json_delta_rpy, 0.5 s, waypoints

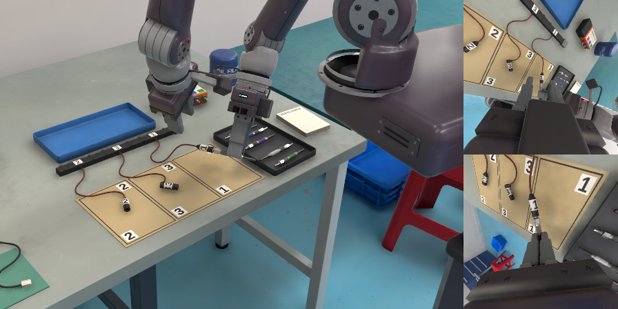R 331 217 55, -27 42 -87, 54 -68 -50, 7. L 362 323 144, 38 -32 -87, 45 -76 48, 32. Camera -489 781 686, 70 -47 -54, -54 -84 4

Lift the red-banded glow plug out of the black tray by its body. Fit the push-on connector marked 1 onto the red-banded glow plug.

{"right": {"position": {"x": 3.3, "y": 11.1, "z": -11.5}, "rotation": {"roll": -10.1, "pitch": -8.2, "yaw": 16.4}, "grip": 0.00}, "left": {"position": {"x": -6.0, "y": 34.0, "z": 33.0}, "rotation": {"roll": 5.6, "pitch": 1.2, "yaw": 2.0}}}
